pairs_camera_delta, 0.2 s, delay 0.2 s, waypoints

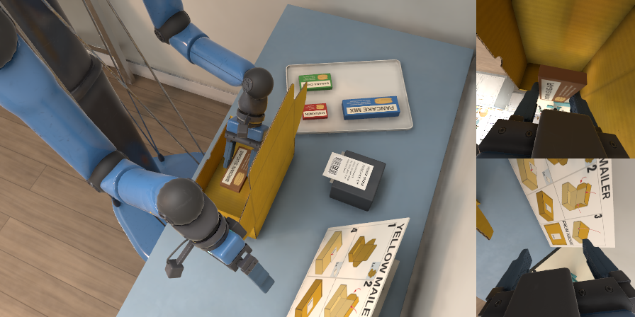R 19 215 824, 50 65 57, 60 21 -77, 94. L 3 21 1116, -19 89 42, 90 33 -27, 55. Base. Camera 1123, -10 -47 -88

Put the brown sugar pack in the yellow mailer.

R: position x=+0 y=-1 z=+0 | L: position x=+6 y=+28 z=+51 rotation rx=-0.2 ry=-0.1 rz=-0.1 grip=-10 | base forward=+0 left=+0 turn_left=+0.0
